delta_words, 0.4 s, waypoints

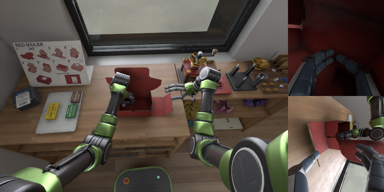R 159 697 461, -89 46 0, -46 -89 -1, 92, tips 0 -52 146, 12 58 146, -12 57 147. L -96 801 471, 38 92 12, -89 40 -24, 4, tips 0 8 142, 12 -13 147, -12 -13 147. Base. Camera 819, 0 84 54, 100 0 0

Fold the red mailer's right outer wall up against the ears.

R up 3 away 1 tipleft 3 close 1t500500501i500500500m500500500 L down 16 near 4 tipnear 1 open 38t500537508i500500500m500500500 B500500500
